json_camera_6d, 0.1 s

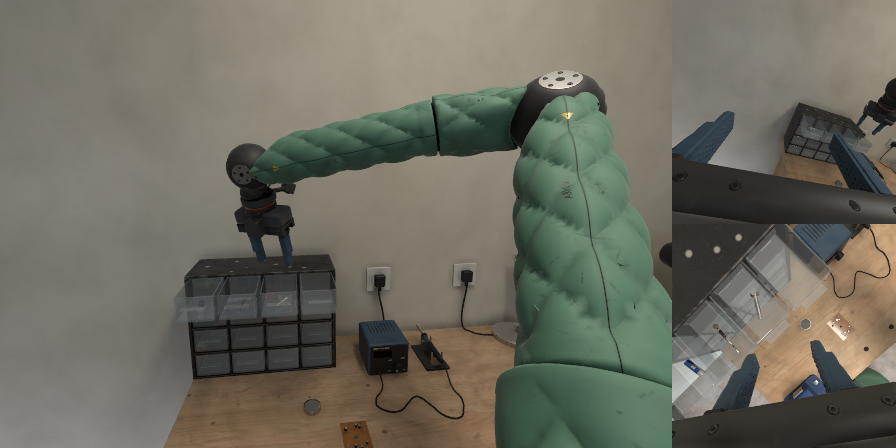R -134 74 732, 14 87 47, 91 7 -40, 60. L -532 51 286, -5 -11 99, 99 -12 4, 110. Camera 362, 0 -98 -18
{"right": {"position": [-0.134, 0.074, 0.732], "rotation": [0.380, -0.483, 0.789, 0.915, 0.070, -0.398], "gripper": 0.060}, "left": {"position": [-0.532, 0.051, 0.286], "rotation": [-0.119, -0.986, -0.118, 0.991, -0.124, 0.040], "gripper": 0.110}}

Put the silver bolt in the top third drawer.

{"done": true}
